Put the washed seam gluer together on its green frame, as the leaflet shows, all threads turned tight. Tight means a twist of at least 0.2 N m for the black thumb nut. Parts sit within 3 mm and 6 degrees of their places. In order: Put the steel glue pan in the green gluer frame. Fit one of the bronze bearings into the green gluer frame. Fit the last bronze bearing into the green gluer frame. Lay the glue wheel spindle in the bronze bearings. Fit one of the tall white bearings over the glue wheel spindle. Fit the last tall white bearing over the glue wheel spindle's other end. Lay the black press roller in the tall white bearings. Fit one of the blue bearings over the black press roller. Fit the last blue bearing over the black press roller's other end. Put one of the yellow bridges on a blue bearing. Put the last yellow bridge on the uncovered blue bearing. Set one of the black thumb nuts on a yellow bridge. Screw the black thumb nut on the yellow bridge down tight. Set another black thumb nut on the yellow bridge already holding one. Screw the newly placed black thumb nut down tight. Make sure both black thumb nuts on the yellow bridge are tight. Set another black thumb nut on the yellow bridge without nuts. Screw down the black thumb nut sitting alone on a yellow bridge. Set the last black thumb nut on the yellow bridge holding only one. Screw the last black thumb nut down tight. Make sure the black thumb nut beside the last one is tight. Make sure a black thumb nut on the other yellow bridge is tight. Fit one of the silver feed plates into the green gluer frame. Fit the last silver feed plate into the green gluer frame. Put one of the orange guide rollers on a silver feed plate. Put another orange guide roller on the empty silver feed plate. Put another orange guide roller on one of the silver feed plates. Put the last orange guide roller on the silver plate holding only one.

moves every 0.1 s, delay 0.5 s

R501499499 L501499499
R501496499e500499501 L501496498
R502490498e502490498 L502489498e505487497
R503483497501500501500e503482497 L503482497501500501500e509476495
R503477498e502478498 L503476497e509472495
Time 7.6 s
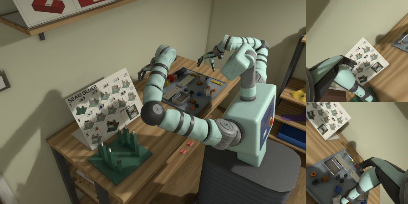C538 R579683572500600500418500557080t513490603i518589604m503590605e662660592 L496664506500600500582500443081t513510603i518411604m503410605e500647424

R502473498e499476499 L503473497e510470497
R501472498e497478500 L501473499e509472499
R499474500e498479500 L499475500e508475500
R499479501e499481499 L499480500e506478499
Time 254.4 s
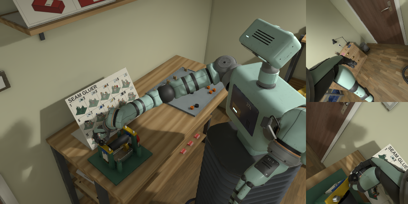C538 R440708446499600500412499548020t512522605i520555606m505556605e515670490 L555629332500600500584500555081t513510603i518411604m503410605e636619318

R500499502499451499500
R500498502499451500500t500499500
R500498501499454500500t500506500i500494500m501495500
R500498501499461500500
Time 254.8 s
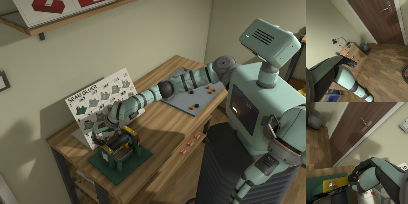C538 R441709447500600501401500485025t512521605i520558606m505558605e515672505 L555629332500600500584500555081t513510603i518411604m503410605e636619318

R500498501499465500500i500494500m500495500
R502498500500473500500t501505499i499497499m500498499
R504498500500487501500t501515495i498492497m500494497
R502498501501504501500t502523492i498490496m500491496
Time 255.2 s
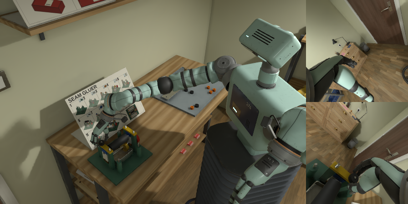C538 R441709447500600501431501428030t512518604i520561606m505560605e514670507 L555629332500600500584500555081t513510603i518411604m503410605e636619318

R501498502501522500500t502521492m499492496
R502498502500532500500t502523492i499490498m499491497
R502498502499538500500i499490497
R502498501500544500500t503521493
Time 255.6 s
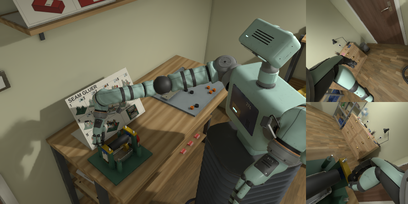C538 R440709447500600500478500402021t513522605i520555605m505555605e512660493 L555629332500600500584500555081t513510603i518411604m503410605e636619318

R502499500500548500500t503519494i498490497
R501499500499549500500t503515495i498491498m500492497
R501498501499549500500t503513496i498493498m500493497
R501498501500549500500t503512497i499494498m500495498
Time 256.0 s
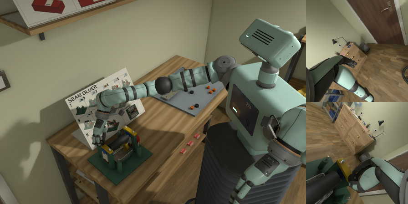C538 R440709447500600501452501412018t512524604i520555605m505555605e513668502 L555629332500600500584500555081t513510603i518411604m503410605e636619318

R501499501501550500500t502510497i499494498
R501498501501550499500e500490453
R502498501501536500500i499495499
R502498501501516500500t503514496i499494498m500494498
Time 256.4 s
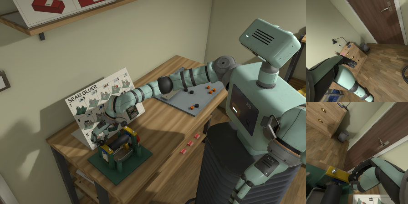C538 R440709447500600500406500465018t511524604i520555605m505555605e515671507 L555629332500600500584500555081t513510603i518411604m503410605e636619318

Rt503516495i498492498m500493497
hold
Rt503517495i498491498m500492497
hold
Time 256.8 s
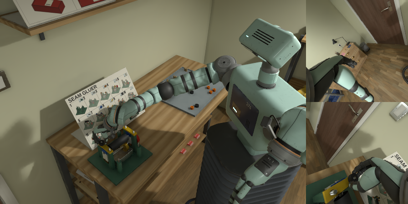C538 R440709447500600499408501538019t512523604i520554605m505555605e514669492 L555629332500600500584500555081t513510603i518411604m503410605e636619318

hold
R503498503t503516495i499492497
Rt503515496m500493498
Rt502513496
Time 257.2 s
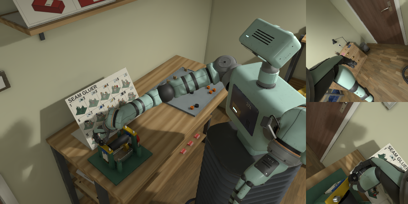C538 R440709447500600500414500551018t512524604i520555605m505555605e515668488 L555629332500600500584500555081t513510603i518411604m503410605e636619318

Ri498492498
Rt501514496
Rt501511497i499494498m500495498
Rt500504499i500497499m500498499
R502498502500496500500t500499500i501500500m500501500
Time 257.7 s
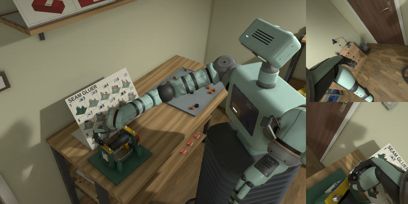C538 R441709447500600500414500551018t513524604i521555605m505555605e515669488 L555629332500600500584500555081t513510603i518411604m503410605e636619318

R502498502500478500500t500499500i500501500m500501500
R502498502499460500500t500498500i500502500m500502500
R502498502499453500500t500498500i499502500m500502500
R501498501500451500500t500496500i499502500m500503500
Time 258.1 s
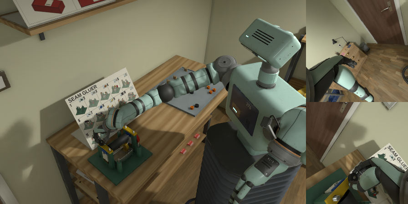C538 R441709447500600500414500551019t513524604i521556605m505555605e515669488 L555629332500600500584500555081t513510603i518411604m503410605e636619318

R501499501500451500500
R501498500499451500500i500501500m500502500
R501498501499451499500i500501499
R500498501499452500500t500503501i500496500m501499500
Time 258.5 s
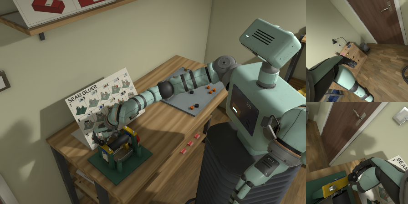C538 R441708447500600500400500503024t513522604i521559606m505558605e515671502 L555629332500600500584500555081t513510603i518411604m503410605e636619318

R500498501499456500500t500505500i500495500m501499500
R500498501500460500500t500505500
R501499500500469501500i499499499m500498499
R503499500500485501500t500509497i499495498m499494498
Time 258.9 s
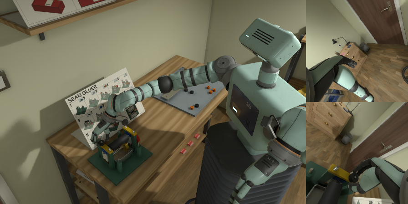C538 R441708447501600501425501433029t513519604i520561605m505561606e515670509 L555629332500600500584500555081t513510603i518411604m503410605e636619318

R502498502500504500500t501519494i499491498m499490497
R501498502501524500500t503525490i498488497m499489496
R501498502500536500500
R502498502499542500500t503524490i498487496m500488496
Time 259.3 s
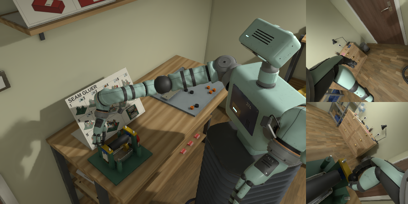C538 R440709447500600500475500403023t513523605i520557605m506559605e512662495 L555629332500600500584500555081t513510603i518411604m503410605e636619318

R502498501500547500500
R502499501500549500500t502522491
R501498501500549500500t502521492i498488496m500488495
R501498501500549500500t502518494m500489496
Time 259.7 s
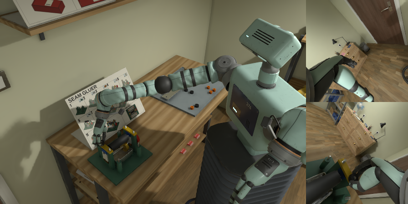C538 R441709447500600501455501411018t513525604i520556605m505556604e513665500 L555629332500600500584500555081t513510603i518411604m503410605e636619318

R501498502501550500500t502517494i498490497m500490496
R501499502501550500500t502515495m499491497
R501498503501547500500t501512496i499493498m499493498
R502498503501530500500t500505499i499497500m500498500e500491469
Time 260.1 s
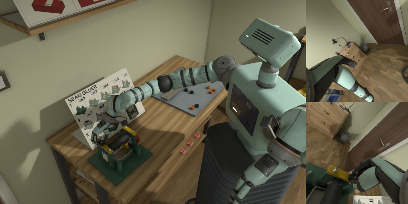C538 R441709447501600500405501470018t513526604i520556605m505557605e514669508 L555629332500600500584500555081t513510603i518411604m503410605e636619318

R502499503501508500500t499500500i500501500m501501500
R502498504501482500500t500499500i500501500m501501500
R502498504500462500500t500499500i500502500m500502500
R502499503500453500500t500498500i500502500m500502500
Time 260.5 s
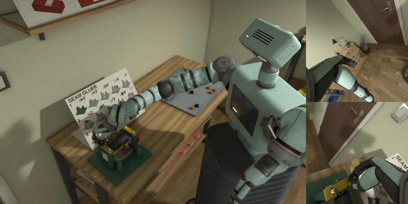C538 R441708446500600499409501542018t513525604i521556605m505556605e514668492 L555629332500600500584500555081t513510603i518411604m503410605e636619318

R501499502500450500500t500497500i500503500m500504500
R501499500500450500500m500502500
R501498500500450500500m500500499
R500498502499450500500t500497500m500499500
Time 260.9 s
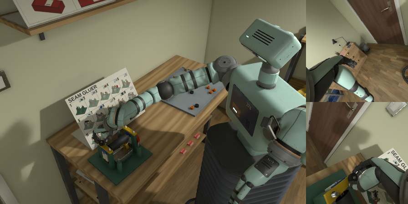C538 R441708447500600500405500532022t513523604i521558605m506558605e514668493 L555629332500600500584500555081t513510603i518411604m503410605e636619318

R500497502499451500500t500502500i499497500m500498500
R500497501499455500500t500504500i499494500m500501500
R500498501499460500500i499494500
R501499501499468501500t500504500i500499500
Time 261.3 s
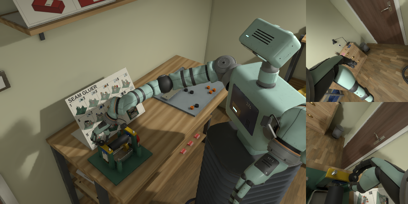C538 R441709447500600501409501459028t513521604i521561606m506561605e514669508 L555629332500600500584500555081t513510603i518411604m503410605e636619318

R502499500500483501500t500503500
Rt500502499i500496499m500499500
R502498502500501500500t501512496i499491498m499494499
R501498502500509500500t502522492i498487496m499489497
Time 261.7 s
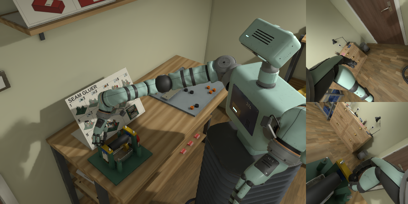C538 R441708447501600500464500407024t513523604i520557606m506561605e512664500 L555629332500600500584500555081t513510603i518411604m503410605e636619318

R500498502501525500500
R501498502500538500500t502522492i498487496m500492497
R501498502500544500500t503524490i498486495m500491497
R501499502500548500500
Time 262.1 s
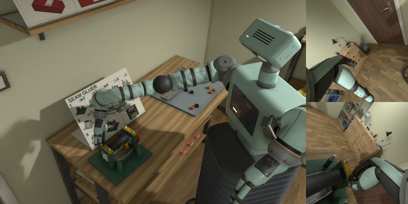C538 R441708447500600500478500402022t513523604i520556605m506561605e512661494 L555629332500600500584500555081t513510603i518411604m503410605e636619318

R501498502499549501500
R500498502500549501500t506520493i497488496m499491497
R500498503500549500500t507521492i497487496m499490496
R500498503500549500500t508523491i496486495
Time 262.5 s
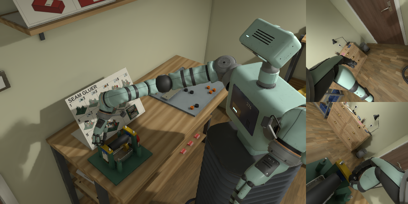C538 R441709447501600501433501425017t510526604i521554605m505558604e514667508 L556629332500600500584500555081t513510603i518411604m503410605e636619318

R500499503500550500500m500490496
R501498504500546500500
R502498504501529500500
hold
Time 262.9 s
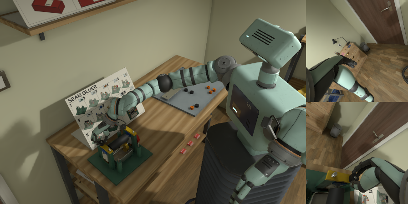C538 R441709446501600500400501490017t510527603i522554605m505558605e514668505 L555629331500600500584500555081t513510603i518411604m503410605e636619318

hold
hold
R502498502500500500500
R502498502
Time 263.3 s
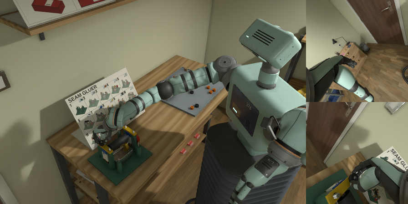C538 R441708446500600499412501547017t510526604i521555605m505558604e514667492 L555629331500600500584500555081t513510603i518411604m503410605e636619318

Rt508523491i497484495
hold
R502498502500500500500
hold
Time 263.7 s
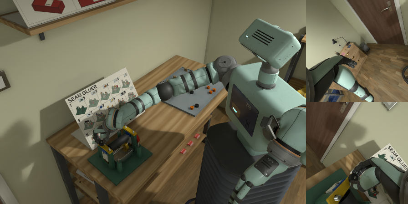C538 R441708446500600500414500551017t511526604i521555605m505557604e514666489 L555629332500600500584500555081t513510603i518411604m503410605e636619318

hold
hold
R501498502500500500500
hold
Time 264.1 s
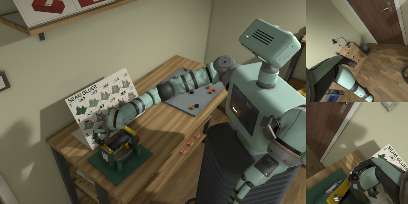C538 R441708446499600500414499550017t512526604i521555606m505557604e514667489 L555629332500600500584500555081t513510603i518411604m503410605e636619318

R502498502
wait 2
Rt504513495i498491497m500495498
Rt500501500i500499500m500499500
Rt500499500i500501500m500501500
Rt500499500i500502500m500502500
Rt501499500i499502500m500502500
Rt501498500i499502500m500502500
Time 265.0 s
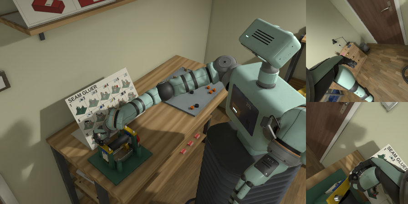C538 R441708446499600501414499550020t512524604i521556606m505558605e514667489 L555629332500600500584500555081t513510603i518411604m503410605e636619318

Rt501496500i499504500m500503500
Rt500497500m500501500
Rt500497500m500499500
Rt500498500i500501499m500498500
R501499502499494499500t500498500i500500499
R501499503499480499500
R501499504499469500500i500499500m500500501
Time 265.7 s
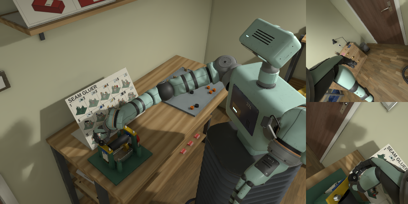C538 R441708446499600501414499550027t512521604i520560606m505562605e514666489 L555629332500600500584500555081t513510603i518411604m503410605e636619318

R502499504500465500500
R502499502500471500500m500501500
R501498501499485500500
hold
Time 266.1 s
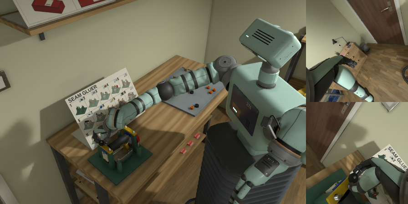C538 R441708446500600500410500543029t512519604i520561605m505560604e514667493 L555629332500600500584500555081t513510603i518411604m503410605e636619318

hold
Rt500504500i500495500m500496500
hold
Ri500497500m500496500
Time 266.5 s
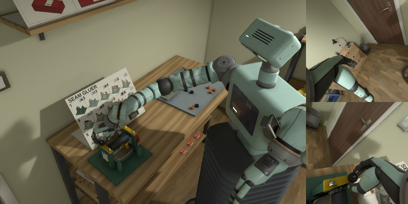C538 R441709447500600500400500500029t512519604i520561605m505560605e514669504 L555629332500600500584500555081t513510603i518411604m503410605e636619318

Rt500503500i499501499m500501500
Rt500503500
Rt500503500
Rt500503500i500501500
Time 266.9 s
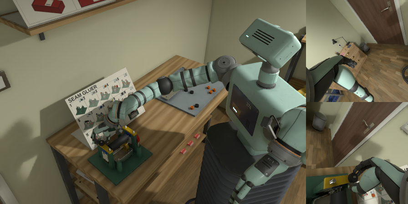C538 R441709447500600500400500499026t512520604i520559606m505559605e514669504 L555629332500600500584500555081t513510603i518411604m503410605e636619318

Rt500503500i500501500
Rt501503499i500499500m500498499
Rt502515495i499492499m500492498
Rt503525489i499487497m500487495
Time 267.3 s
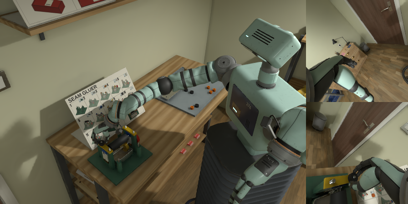C538 R441708447500600500400500499023t512524604i520560605m505559605e514669504 L555629332500600500584500555081t513510603i518411604m503410605e636619318

Rt503528487i498486496m499486495
R500499501500504500500t504528487i498486496
R500499501500511500500t504528487i498486496m499486495
R500498501500516500500m500487495
R500499501500517500500
R501499501500518500500
R501499502500518500500
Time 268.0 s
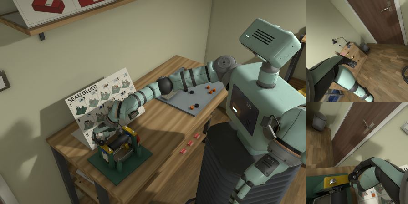C538 R441709447500600500400500502017t512527604i520558605m505557604e514669503 L555629332500600500584500555081t513510603i518411604m503410605e636619318

R501499502500518500500
R501499502500518500500t510528487
R501499502501514500500
R501498502501507500500
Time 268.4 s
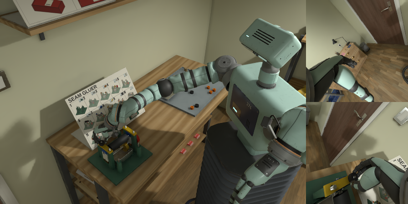C538 R441709447500600500404500527017t509528603i520557605m505557605e514669497 L555629332500600500584500555081t513510603i518411604m503410605e636619318

Rt513527487i497487496
hold
hold
Rt515527487
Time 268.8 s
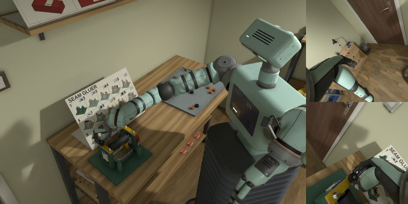C538 R441709447500600500413500549015t506529603i521557605m505556604e514668489 L555629332500600500584500555081t513510603i518411604m503410605e636619318

hold
hold
hold
hold
hold
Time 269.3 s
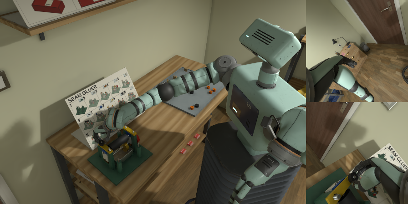C538 R441709447500600500414500551015t507529603i521557605m505556604e514667489 L555629332500600500584500555081t513510603i518411604m503410605e636619318

hold
Rt512528486i497485495
hold
hold
hold
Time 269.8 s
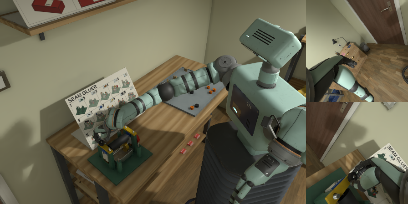C538 R441709447500600500414500551017t510527604i521558605m505555605e514667489 L555629332500600500584500555081t513510603i518411604m503410605e636619318

hold
Rt508517494i498492498m500493498
Rt501502500i500499500m500499500
Rt500499500i500501500m500501500
Rt500499500i500502500m500502500
Rt501499500i500502500m500502500
Rt501498500i500503500m500503500
Rt501497500i500503500m500503500
Rt501497500i500501500m500501500
Rt501497500i500498500
Rt502496500i499498500
R501499502499493500500m500501500e498498509
R501499502499479500500
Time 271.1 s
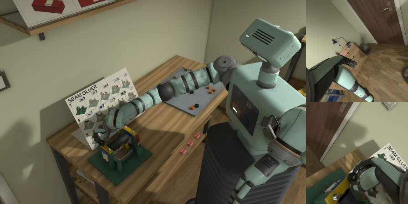C538 R441709447500600500414500551025t510523604i521562605m505559605e514667489 L555629332500600500584500555081t513510603i518411604m503410605e636619318

R501498502500469500500t501499500
R501498502500466500500
R501498502499472500500
R501498501499485500500
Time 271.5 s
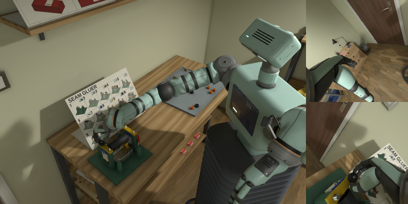C538 R441709447500600500412500547028t512519604i520560605m505559605e514667491 L555629332500600500584500555081t513510603i518411604m503410605e636619318

hold
hold
Rt500504500i500496500m500496500
hold
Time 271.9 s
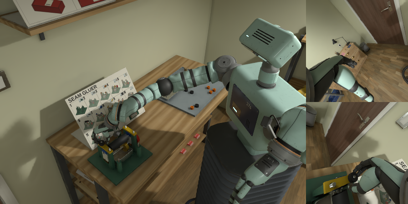C538 R441709447500600500400500503029t512518604i520560605m505560605e514669503 L555629332500600500584500555081t513510603i518411604m503410605e636619318

Rt500504500i500498500m500496500
Rt500504500i500501500m500501500
hold
Rt500503500
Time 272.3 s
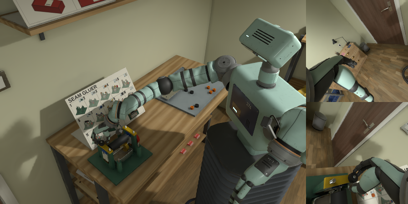C538 R441709447500600500400500499028t512519604i520560605m505560605e514669504 L555629332500600500584500555081t513510603i518411604m503410605e636619318

R501498501t500503500
Rt500503500
Rt501504499i499497499m500498499
Rt502515495i499491498m500492498
Rt503526489i498486496m500487495
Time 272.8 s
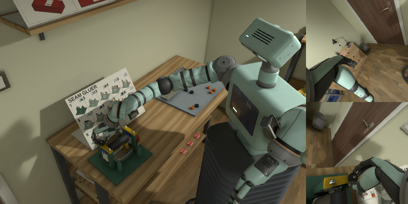C538 R441709447500600500400500499023t513524604i520560605m505559605e514669504 L555629332500600500584500555081t513510603i518411604m503410605e636619318

Rt503529487i498485496m500486495
R501498501500503501500t503529486i498484495
R501498501500511500500
R500498501500516500500m499486494
R500499502500517500500
R501499502500518500500
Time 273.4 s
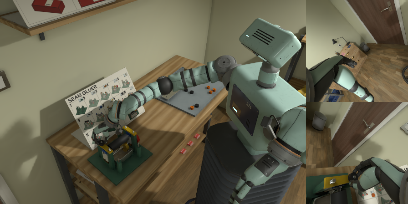C538 R441709447500600500400500499018t513527604i520558605m505557604e514669504 L555629332500600500584500555081t513510603i518411604m503410605e636619318

R501498503500518500500
R501498503500518500500t509528487i497486496
R501499503500518500500
R501498503500514500500t512528487
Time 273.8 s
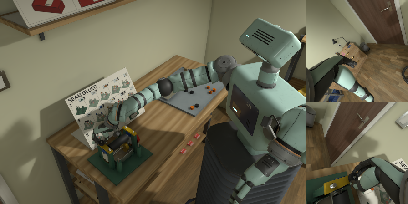C538 R441709447500600500401500517017t510527604i521556605m505557605e514669500 L555629332500600500584500555081t513510603i518411604m503410605e636619318

R501498502500507500500
Ri496485495
hold
Rt513528486m501489495
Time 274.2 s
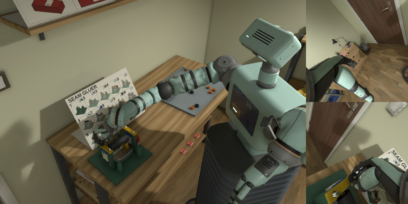C538 R441709447500600500411500546015t507528603i521556605m504555604e514668491 L555629332500600500584500555081t513510603i518411604m503410605e636619318

hold
hold
hold
hold
hold
